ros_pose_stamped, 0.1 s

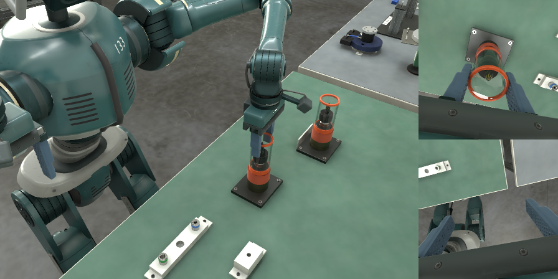R 255 -282 343, 0 0 -100, 0 -100 0, 110. L 376 221 148, 2 1 -100, 7 -100 -1, 50. Base. Camera 707 -419 767, -46 61 -65, 80 60 0
right_pose: {position: {x: 0.2550, y: -0.2824, z: 0.3426}, orientation: {x: -1.000, y: 0.000, z: -0.001, w: 0.001}}
right_gripper: {position: 0.1100}
left_pose: {position: {x: 0.3764, y: 0.2211, z: 0.1477}, orientation: {x: -0.999, y: -0.033, z: -0.009, w: 0.005}}
left_gripper: {position: 0.0500}
base: {forward: 0.0000, left: 0.0000, turn_left: 0.000}

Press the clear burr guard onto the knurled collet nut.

right_pose: {position: {x: 0.2573, y: -0.2819, z: 0.3429}, orientation: {x: -1.000, y: 0.000, z: 0.000, w: 0.001}}
left_pose: {position: {x: 0.3766, y: 0.2213, z: 0.1349}, orientation: {x: -0.999, y: -0.033, z: -0.005, w: 0.004}}
left_gripper: {position: 0.0373}
base: {forward: 0.0001, left: -0.0001, turn_left: 0.000}
